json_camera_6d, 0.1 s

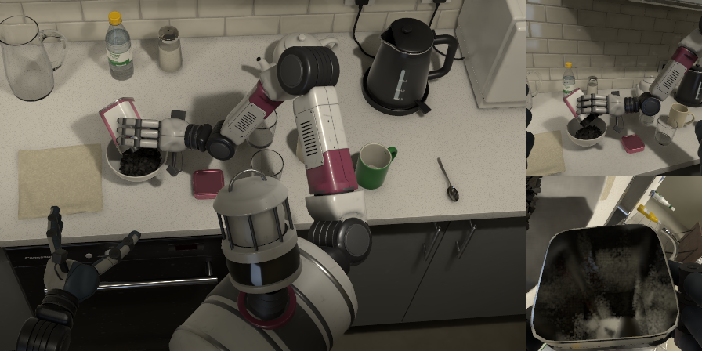R -312 -107 1926, -96 -11 26, -27 8 -96, 68, tips 0 -47 145, 23 39 147, 0 39 147, -23 39 147. L -310 99 1490, 23 -76 61, 97 21 -11, 126, tips 0 76 145, 23 -74 147, 0 -74 147, -23 -74 147. Camera 1695, 5 -55 -83
{"right": {"position": [-0.312, -0.107, 1.926], "rotation": [-0.084, 0.991, 0.106, -0.274, 0.079, -0.958], "gripper": 0.068, "thumb": [0.000, -0.047, 0.145], "index": [0.023, 0.039, 0.147], "middle": [0.000, 0.039, 0.147], "ring": [-0.023, 0.039, 0.147]}, "left": {"position": [-0.310, 0.099, 1.490], "rotation": [0.047, -0.613, -0.788, 0.972, 0.210, -0.106], "gripper": 0.126, "thumb": [0.000, 0.076, 0.145], "index": [0.023, -0.074, 0.147], "middle": [0.000, -0.074, 0.147], "ring": [-0.023, -0.074, 0.147]}}

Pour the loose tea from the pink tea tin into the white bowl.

{"right": {"position": [-0.310, -0.113, 1.929], "rotation": [-0.120, 0.991, -0.052, -0.295, -0.086, -0.952], "gripper": 0.053, "thumb": [0.000, -0.026, 0.142], "index": [0.023, 0.028, 0.146], "middle": [0.000, 0.028, 0.146], "ring": [-0.023, 0.027, 0.146]}, "left": {"position": [-0.310, 0.099, 1.490], "rotation": [0.047, -0.613, -0.788, 0.972, 0.209, -0.105], "gripper": 0.126, "thumb": [0.000, 0.076, 0.145], "index": [0.023, -0.074, 0.147], "middle": [0.000, -0.074, 0.147], "ring": [-0.023, -0.074, 0.147]}}
